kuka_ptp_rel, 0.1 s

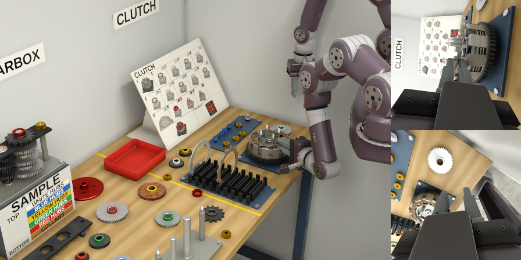R joints 22 23 32 110 -1 14 41, 352 -309 177, 0 0 -100, -88 -47 1, 30. L joints -44 74 46 86 2 -108 -89, 358 -88 92, 74 -66 -15, -11 10 -99, 12. Torso joints 906. Base. Camera 90 1446 1019, 30 -81 -50, -94 -35 0

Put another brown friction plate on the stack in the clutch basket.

R: PTP_REL {A1 0.02, A2 0.05, A3 -0.02, A4 -0.05, A5 0.02, A6 0.03, A7 -0.04}
L: PTP_REL {A1 -0.11, A2 -0.13, A3 0.35, A4 0.28, A5 0.13, A6 -0.49, A7 0.08}
L: GRIP(12.6)
